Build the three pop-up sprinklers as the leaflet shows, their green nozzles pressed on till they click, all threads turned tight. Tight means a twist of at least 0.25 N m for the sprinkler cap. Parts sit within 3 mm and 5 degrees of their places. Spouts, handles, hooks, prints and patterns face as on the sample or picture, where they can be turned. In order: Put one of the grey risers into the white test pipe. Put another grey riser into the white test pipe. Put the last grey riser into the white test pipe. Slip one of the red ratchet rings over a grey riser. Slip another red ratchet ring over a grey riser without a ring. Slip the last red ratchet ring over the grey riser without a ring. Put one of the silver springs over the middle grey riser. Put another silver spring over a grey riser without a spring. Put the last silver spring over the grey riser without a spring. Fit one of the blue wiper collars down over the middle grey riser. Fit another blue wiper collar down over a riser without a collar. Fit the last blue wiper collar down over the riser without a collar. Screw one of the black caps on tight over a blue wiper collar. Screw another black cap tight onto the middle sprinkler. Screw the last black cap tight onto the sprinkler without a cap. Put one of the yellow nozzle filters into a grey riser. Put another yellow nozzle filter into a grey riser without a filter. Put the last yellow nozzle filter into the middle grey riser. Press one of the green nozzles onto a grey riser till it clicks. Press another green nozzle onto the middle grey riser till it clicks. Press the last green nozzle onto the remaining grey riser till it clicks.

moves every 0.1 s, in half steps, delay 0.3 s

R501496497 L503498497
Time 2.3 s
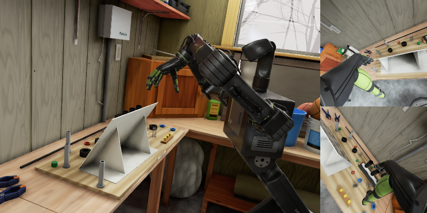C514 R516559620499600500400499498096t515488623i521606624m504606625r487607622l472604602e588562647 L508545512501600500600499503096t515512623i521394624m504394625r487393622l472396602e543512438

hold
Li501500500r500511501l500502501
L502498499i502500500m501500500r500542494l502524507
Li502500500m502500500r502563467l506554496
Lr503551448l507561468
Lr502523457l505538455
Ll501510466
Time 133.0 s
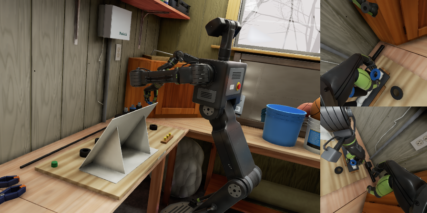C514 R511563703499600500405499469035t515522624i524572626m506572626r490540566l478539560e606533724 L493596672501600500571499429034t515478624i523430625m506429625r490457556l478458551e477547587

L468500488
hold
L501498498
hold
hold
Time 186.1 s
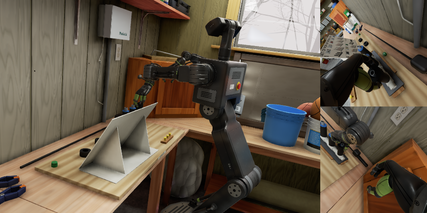C514 R524563718499600500400499509035t515522624i524572626m506572626r490540566l478539560e621532725 L478603668499600501562500579047t516484625i524423626m506422626r490459565l479461559e491539613

L502496496499606502500i499508499l500500498
L502496496500606500500r500500497l500500498e461478420
L500498496500608500500
Re496500500 L500498496500608500500t499484497r500499497l500499498e474480422
L500498496500604500500
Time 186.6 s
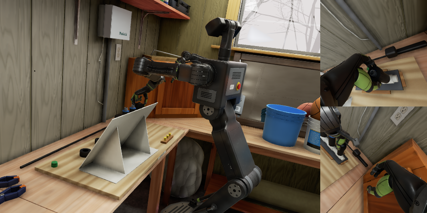C514 R524563718499600500400499509035t515522624i524572626m506572626r490540566l478539560e621532725 L478604668500600501599500489045t516483624i524424625m506423626r490459561l479461555e478532595

L500498496500594500500e489476450
L500498496500576500500r500499498l500499499e497470479
L500498496500558500500
L500498496498550499500
L500498496498550499500
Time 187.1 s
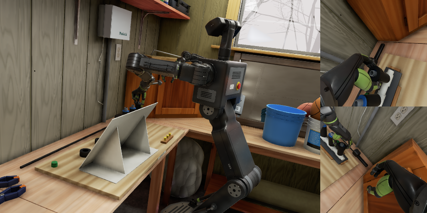C514 R524563718500600500400499509035t515522624i524572626m506572626r490540566l478539560e622532725 L478604667501600500547499412045t516483624i524423626m506423626r490459557l479459552e472526576

L497498496500550500500
L497498496500548500500e495552488
Re496502500 L499498497498548499500e496576489
L497498496499548497500e500578500
L497498496499534497500
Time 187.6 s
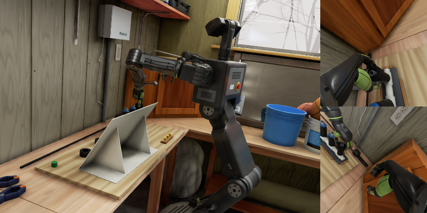C514 R524563718499600500400499509035t515522624i524572626m506572626r490540566l478539560e622532725 L478604667500600500497500400045t515483624i524423626m506423626r490458556l478459551e472523575

hold
hold
Lt498485497i499509498r499499500l500500499
Lt498487498i499508499m500509498
Lt499495499i500503499m500504499r500499500l500499500
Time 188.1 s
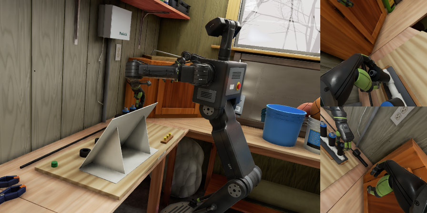C514 R524563718499600500400499509035t515522624i524572626m506572626r490540566l478539560e621532725 L478604667500600500464500407045t516483624i524423626m506423626r490458556l478459551e472536573

Lt500501500i500499500m500499500r501501500l500500501
Lt500503500i500497500m500497500
L500496496500494500500t500505500i500496500m500496500
L501498498500478500500t500505500i499495500m500495499r500502502l500500501
L501498498500460500500t500503500i499497500m500497499r499501506l501502505e498462499
L504498497500450500500m500499499r499501505l501501503
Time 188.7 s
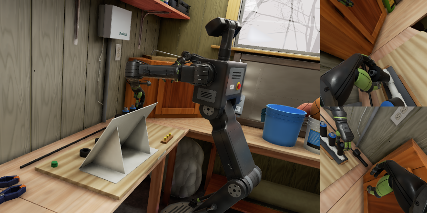C514 R524563718499600500400499509035t515522624i524572626m506572626r490540566l478539560e621532725 L478604667500600499465500406050t516485624i524421625m506420626r491458556l478458552e472536573

L504496497500448500500m500501500l501503504e503448513
L504498497501446498500r500500502l501502503
L503498499501446498500i500501500r500500502
L503498499501446498500r500500502
L501498498502442501500r500500502l500499501
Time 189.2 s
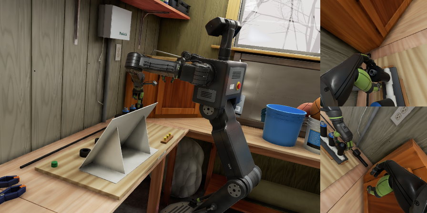C514 R524563718500600500400500509035t515522624i524572626m506572626r490540566l478539560e621532725 L478604667500600499504499400057t516489624i523417625m506417625r490460562l479461556e471526573

L501498498502426501500r500500502e505514530
L501498498501408498500r500500502l500499501
L502496501503396499500e519514570
L502498501500392500500l500500501
L500498500500392500500
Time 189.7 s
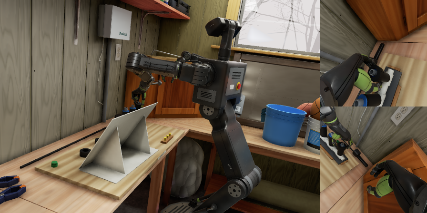C514 R524563718500600500400500509035t515522624i524572626m506572626r490540566l478539560e621532725 L478604667501600500560499420056t515489624i523418625m506417625r490460565l479461559e472526577

L501498498500390500500e539524584
L502500496500390500500
L501498498501390498500
L502500496499390497500e553530573
L502498496499392497500t500496500i500503500m500504500
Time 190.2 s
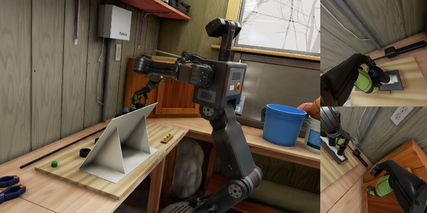C514 R524562718499600500400499509035t515522624i524572626m506572626r490540566l478539560e621532725 L477603668500600501600500507056t515489624i523418625m506417625r490460566l479461560e479531597

L504498497500394500500t499495500i500505500m500505500
L502500496500398500500t499495500i500505500m500505500
L500500496500428500500t500496500i500505500m500505500
Lt500496500i500499500m500501500
L500498496502496501500t501493499i500503499m500503499l500500499
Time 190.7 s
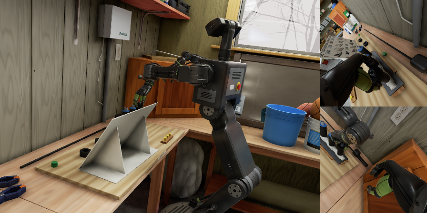C514 R524563718500600500400499509035t515522624i524572626m506572626r490540566l478539560e621532725 L478603668499600500546500589049t515485624i523421625m506421625r490460566l479461560e493540615

Lt502483497i499509499m500508498r500500497l501500498
Lt502473494i499515498m500513496l501500497
L499498497500530500500t502473493m500513496r500500497
L499498497500572500500t503471493i498516497m500515496r500500497l501500497e463482471
L500498496500584500500r500500497
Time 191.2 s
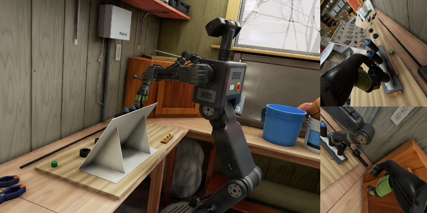C514 R524563718499600500400499509035t515522624i524572626m506572626r490540566l478539560e621532725 L478604668499600501525500597045t515483624i524423625m506423625r490460564l479461558e498542619

L500498496500570500500r500500497l500500498
L499498497500560500500r500500497l500500498
L499498497500556500500
L499496497500556500500r500499498l500499498e475480470
L501496498500556500500
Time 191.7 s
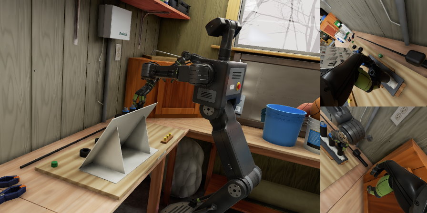C514 R524563718499600500400499509035t515522624i524572626m506572626r490540566l478539560e621532725 L478604668500600501574500567044t516483624i524424625m506424625r490460560l479461554e490538612

L501498498501556503500
L499496497502554501500t501471492r500499499l500499499
L499496497500554500500e478480464
L501496498499556502500
L501496498499556502500m500513496r499499499l500499499
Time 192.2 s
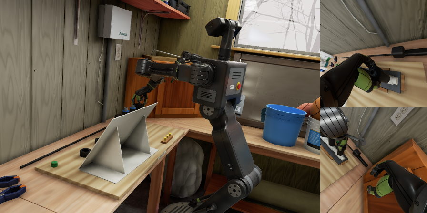C514 R524563718499600500400499509035t515522624i524572626m506572626r490540566l478539560e621532725 L478604667500600501598500520044t516483624i524424625m506424625r490459558l479460552e483534603

L501496498500556500500
L501496498500558500500e481488457
L502496501502558501500t494471493r500499499
L501498498500496500500t490471493
Lt488471492i500516497m501511497
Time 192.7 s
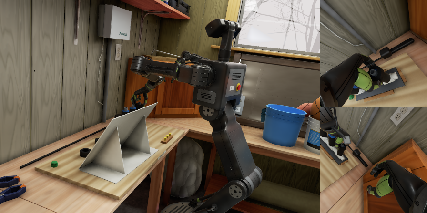C514 R524563718499600500400499509035t515522624i524572626m506572626r490540566l478539560e621533725 L478604667501600500595499470043t522482624i523423625m505425625r490458556l478458551e477530592

hold
L501498494500500500500
Lt492472492i499515497m501514496
hold
L499498493500510500500
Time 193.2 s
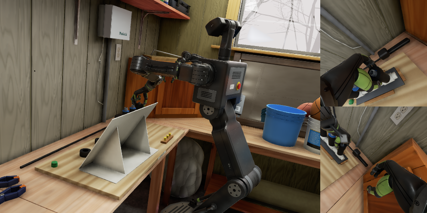C514 R524563719499600500400499509035t515522624i524572626m506572626r490540566l478539560e622532725 L478604668501600500594499467044t519482624i524423625m505424625r490457556l478458551e476530590

L499498493500520500500t491471492
L499498493500518500500
Lt488471491
L500498496500506500500
Lt486471491m501513497
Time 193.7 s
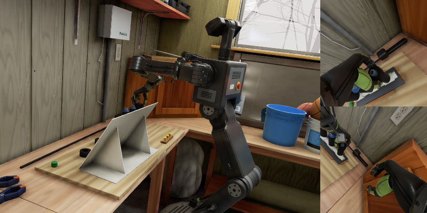C514 R524563719499600500400499509035t515522624i524572626m506572626r490540566l478539560e621532725 L478604667501600500592499461044t521482624i523423625m506424625r490457556l478458551e475530588

Lt488475493i500513497m501511497
Lt494490498i500506499m500505499
Lt500501500i500499500m500499500
Lt500503500i500497500m500497500
Lt499504500i500496500m500495500
Lt496507500i500494500m500493500r500501504l500501503
Lt495505500i500496500m501496500
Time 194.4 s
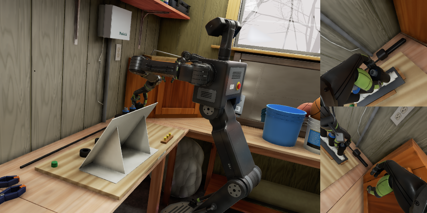C514 R524563718499600500400499509035t515522624i524572626m506572626r490540566l478539560e621532725 L478604667501600500591499459047t523484624i523422625m505423625r490457556l478458551e475530588

Lt495502500i500499500m501499500r500502507l501502506
Ll500501504
Lt498499500r500500504l500500503
Li500501500r500500502l500500502
Lr500500502
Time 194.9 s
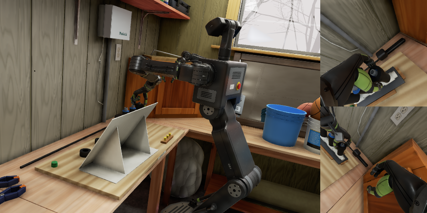C514 R524563718499600500400499509035t515522624i524572626m506572626r490540566l478539560e621532725 L478604667501600500591499457058t517490624i523416625m506417625r490459562l478460556e475530587

hold
Lt499502500i500498500m500497500r500500502l501500501
L501476494
L501448489m500498500
L487448462500496500500t500501500l500501501e489468463
L472468426500490500500e483476436
L461486403500484500500e480490414
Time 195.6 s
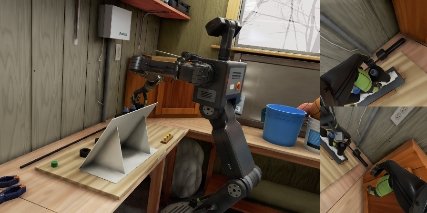C514 R524563718499600500400499509035t515522624i524572626m506572626r490540566l478539560e621532725 L478602667501600500591499458060t515490624i523416625m507415625r490459566l479460559e475529587

L459498395501484498500e486496408
L457506394500484500500e492500409
L459506395500482500500e498504410
L460504397500482500500e503504408
L460508397498484499500e510508409
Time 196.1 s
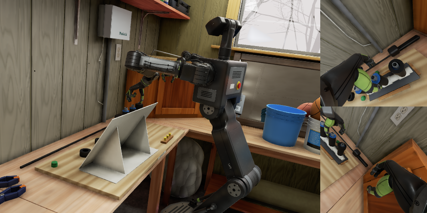C514 R524563718499600500400499509035t515522624i524572626m506572626r490540566l478539560e621531725 L470595648501600501594499467061t515491624i523415625m507415625r490459566l478461560e471524569

L460510397498484499500e515506407
L460510397500482500500
L461514398500482500500
L461516398500484500500
L460514397500484500500
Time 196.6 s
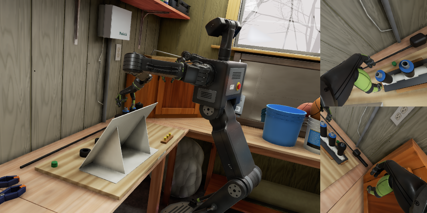C514 R524563718499600500400499509035t515522624i524572626m506572626r490540566l478539560e621532725 L459597620501600501598499482061t515491624i523415625m507415625r490459566l478461560e473525542

L461516398497482501500
L460518400497482501500
L460518402500484500500
L460520400500484500500
L462524401500482500500
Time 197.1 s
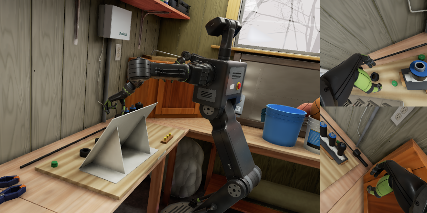C514 R524563718500600500400499509035t515522624i524572626m506572626r490540566l478539560e621532725 L448602592501600500600499499061t515491624i523415625m507415625r490459566l478461560e482529519

L462528401499482502500
L461530403499484502500
L464534406500484500500
L466540407500482500500
L467550410500482500500
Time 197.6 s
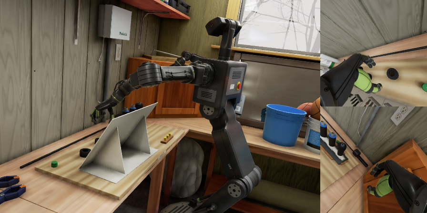C514 R523563718500600501400499509035t515522624i524572626m506572626r490540566l478539560e621532725 L437608565501600500599499515061t515491624i523415625m507415625r490459566l478461560e493531504

L469558420499484502500
L479562443499486502500
L490558466500488500500
L496536485
L500512496
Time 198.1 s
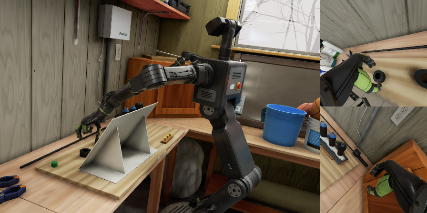C514 R523563718500600501400499509035t515522624i524572626m506572626r490540566l478539560e621532725 L427622540501600500595499530061t515491624i523415625m507415625r490459566l478461560e496532501

L504498500499500502500
hold
L502496501
hold
L504500504
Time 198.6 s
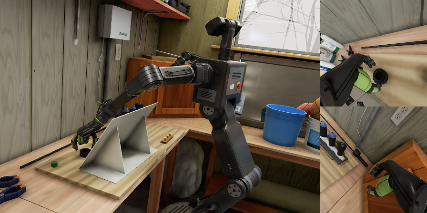C514 R523563718500600501400500509035t515522624i524572626m506572626r490540566l478539560e621532725 L425630535501600500594499535061t515491624i523415625m507415625r490459566l478461560e493534505

L507502508
L507504508
L505508503
L503514499
L503520499
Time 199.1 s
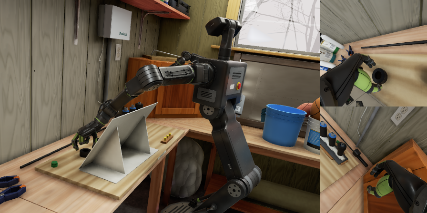C514 R523563718500600501400500509035t515522624i524572626m506572626r490540566l478539560e621532725 L425631536501600500594499535061t515491624i523415625m507415625r490459566l478461560e493534505

L502518501
L502514501
L502508501
hold
hold
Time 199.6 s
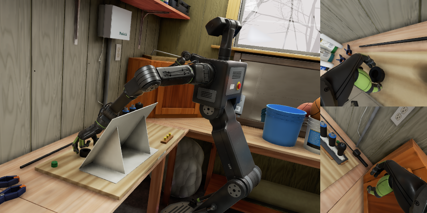C514 R523563718500600501400500509035t515522624i524572626m506572626r490540566l478539560e621532725 L426635537501600500594499535061t515491624i523415625m507415625r490459566l478461560e491535507

Lt500497500i500504500m500504500
L503496499t500498500m500505500
Lt500494500i500503500m500503500r500500499l500500499
Lt500493500i500505500m500505500l501500500
Lt500496500m500505500
Lt500496500i500505500m500505500
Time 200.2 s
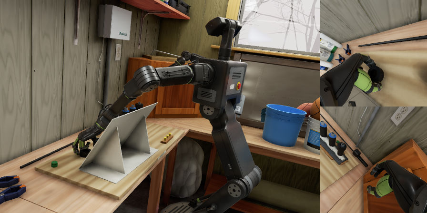C514 R523563718500600501400500509035t515522624i524572626m506572626r490540566l478539560e621532725 L426637537501600500594499535056t515489624i523418625m507418625r490459566l478461560e490535508

Lt500499500i500501500m500501500
Lt501492499i500502500m500502499r500500499l500499499
Lt501486498i500505500m500505499r500500497l500500497
Lt501483497i500507499m500507498
Lt501485498i499508499r500500497l501500497
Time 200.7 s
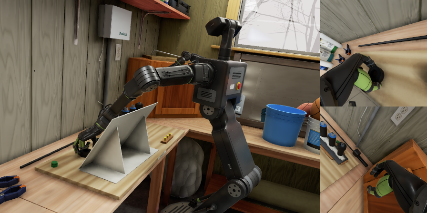C514 R523563718500600501400500509035t515522624i524572626m506572626r490540566l478539560e621532725 L426637537501600500594499535048t515485625i523422625m507423625r490460566l479461560e490535508

Lt501484497i499510498m499509498r500500497l501499497
hold
Lr500500497l500500498
Ll500500498
Lt501483497i499508499r500499497l500500498
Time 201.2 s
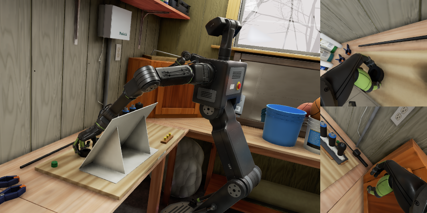C514 R523563718500600501400500509035t515522624i524572626m506572626r490540566l478539560e621532725 L426637537501600500594499535045t515483624i524423625m506423625r490460561l479460555e490535508

hold
L504496502
Lr499499498l500499499
hold
hold
L504470506
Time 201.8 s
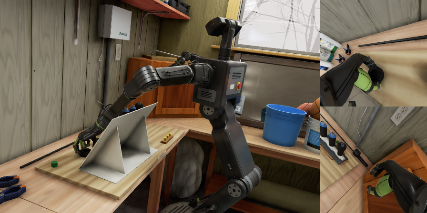C514 R523563718500600501400500509035t515522624i524572626m506572626r490540566l478539560e621532725 L426637537501600500594499535045t515483624i523423625m506424625r490459558l479460552e490535508

L505442512t500483497m501508498r500499499l500499499
L513422529
L522414546
L529418563
L531428573
L533438581
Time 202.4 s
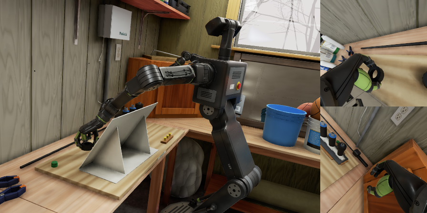C514 R523563718500600501400500509035t515522624i524572626m506572626r490540566l478539560e621532725 L427627540501600500594499535045t515483624i523423625m507424625r490458556l478458551e494533504

L535444587
L537448588
L538452590
Re499500502 L540456591e455490554
L540460594
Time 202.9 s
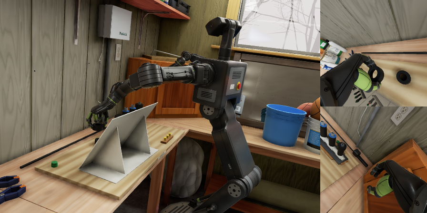C514 R523563718500600501400500509035t515522624i524572626m506572626r490540566l478539560e621532725 L435608560501600500594499535045t515483624i524423625m507423625r490457556l478458550e492532505

L539462593
L540468594
Re497500501 L541470597t502483498e457488586
L541472597e462484595
L540472594
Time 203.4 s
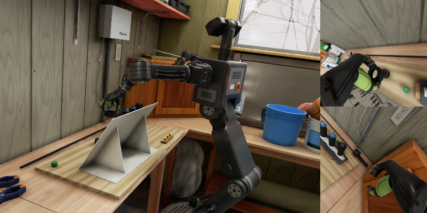C514 R523563718500600501400500509035t515522624i524572626m506572626r490540566l478539560e621532725 L445597585501600500594499535045t515483624i524423625m507423625r490457556l478458550e481530520

L542476595
L541482597
L541484597e489494611
L541488597e497492606
L543492597e506486610
